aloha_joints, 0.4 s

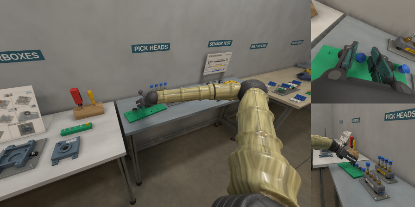R joints 108 63 64 117 -138 -50 -107, 832 -316 935, 80 4 -60, 5 -100 0, 38. Torso joints 556. Camera 128 -45 1424, 72 -41 -55, -50 -87 0
[1.888, 1.100, 1.125, 2.038, -2.412, -0.881, -1.864, 0.34, 0.556]

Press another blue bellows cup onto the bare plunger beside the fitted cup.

[1.870, 1.076, 1.116, 2.001, -2.429, -0.856, -1.850, 0.34, 0.556]
